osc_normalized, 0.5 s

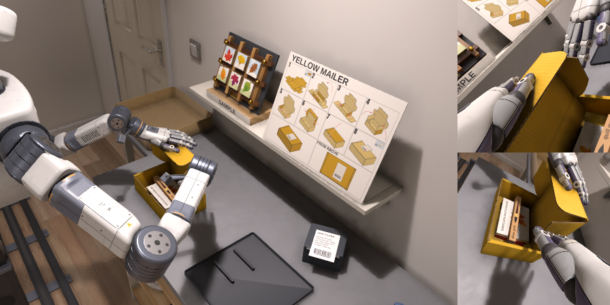R 482 -234 973, -2 -5 -100, 43 90 -6, 29, tips 55 104 74, 27 142 100, 5 153 102, -18 145 97, -40 123 85. L 530 7 991, 24 -20 -95, -74 60 -31, 30, tips 57 -103 74, 27 -144 96, 4 -153 102, -17 -145 97, -40 -122 85. Base. Camera -53 -1118 1899, 49 65 -58, 79 -61 -1

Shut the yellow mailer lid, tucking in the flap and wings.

[-0.044, 0.371, -0.004, -0.010, -0.003, -0.455, 0.37, 0.000, 0.000, 0.000, -0.014, -0.014, 0.024, 0.000, 0.006, -0.005, 0.000, 0.000, 0.000, 0.000, 0.000, 0.000, 0.000, 0.000, 0.000, 0.000, 0.000, 0.000, 0.44, -0.007, -0.003, 0.000, 0.000, 0.000, 0.000, 0.000, 0.000, 0.000, 0.000, 0.000, 0.000, 0.000, 0.000, 0.000, 0.000, 0.000, 0.000]
